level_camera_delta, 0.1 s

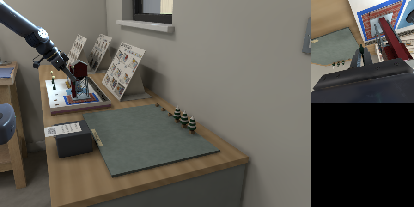R -369 286 1149, 52 82 22, -40 1 92, 13. Base. Camera 452, 0 33 94, 100 -1 0

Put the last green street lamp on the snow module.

R449511532501500500496
